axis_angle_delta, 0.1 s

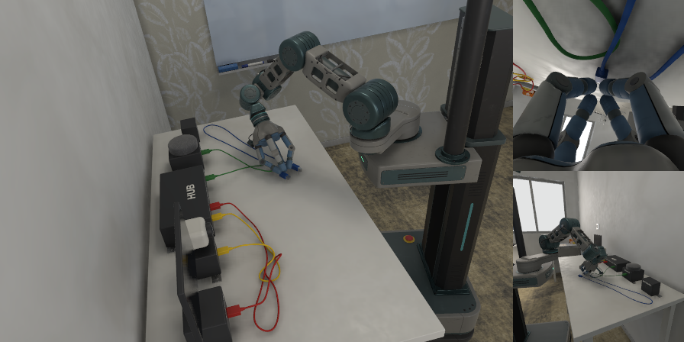R 425 73 38, -37 64 -67, -93 -23 30, 14, tips 0 -17 158, 15 0 156, 0 16 158, -16 0 157. Base. Camera 343 1134 778, 13 -81 -57, -99 -6 -13

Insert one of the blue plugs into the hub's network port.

position: 0.0 0.0 -0.2; rotation: -0.21 0.96 -0.20 0.1; gripper: 0.8; thumb: 0.0 0.5 0.0; index: -0.1 0.0 0.2; middle: 0.0 -0.5 0.0; ring: 0.5 0.0 0.0
base: 0.0 0.0 0.0
